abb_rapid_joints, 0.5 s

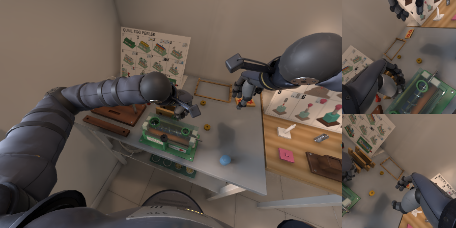R joints 113 55 -93 135 74 -89 83, 437 -180 241, -1 -1 -100, 100 -8 0, 36, tips 15 21 124, 24 73 125, 7 72 125, -10 40 66, -21 39 59. L joints 72 29 -71 127 51 -88 57, 430 -2 148, 0 0 -100, -83 55 0, 19, tips 15 -29 124, 24 -62 125, 6 -63 125, -10 -43 56, -22 -42 51. Torso joints 688. Base. Head 6 52. Camera 125 8 542, 61 7 -79, 11 -99 0
T_ROB_R: MoveAbsJ [113.3,55.5,-93.0,134.8,74.2,-88.6,83.3], vmax, fine, tool0;
T_ROB_R: g_MoveTo 36.0;
T_ROB_R: Set_thumb [15.0,21.4,124.2];
T_ROB_R: Set_index [23.7,72.6,125.5];
T_ROB_R: Set_middle [6.6,72.3,125.5];
T_ROB_R: Set_ring [-9.8,40.2,65.8];
T_ROB_R: Set_little [-21.0,39.0,59.5];
T_ROB_L: MoveAbsJ [71.9,28.5,-70.9,127.1,51.1,-87.8,56.9], vmax, fine, tool0;
T_ROB_L: g_MoveTo 18.9;
T_ROB_L: Set_thumb [15.4,-28.5,124.2];
T_ROB_L: Set_index [24.2,-61.9,125.5];
T_ROB_L: Set_middle [5.6,-63.0,125.1];
T_ROB_L: Set_ring [-10.0,-43.2,55.7];
T_ROB_L: Set_little [-21.8,-41.6,50.8];
Set_torso [688.0];
Set_base [0.0,0.0,0.0];
Set_head [6.3,52.3];

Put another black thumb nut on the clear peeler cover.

T_ROB_R: MoveAbsJ [113.3,55.4,-93.0,134.8,74.2,-88.7,83.4], vmax, fine, tool0;
T_ROB_R: g_MoveTo 36.5;
T_ROB_R: Set_thumb [15.0,21.5,124.2];
T_ROB_R: Set_ring [-9.9,40.3,65.8];
T_ROB_R: Set_little [-20.7,38.9,59.4];
T_ROB_L: MoveAbsJ [71.4,33.3,-69.2,127.0,51.9,-87.4,55.9], vmax, fine, tool0;
T_ROB_L: g_MoveTo 4.3;
T_ROB_L: Set_thumb [16.3,-42.6,120.4];
T_ROB_L: Set_index [22.8,-54.3,123.3];
T_ROB_L: Set_middle [5.6,-56.9,122.6];
T_ROB_L: Set_ring [-10.2,-43.5,55.6];
T_ROB_L: Set_little [-21.4,-41.6,50.8];
Set_base [-0.1,0.0,0.0];
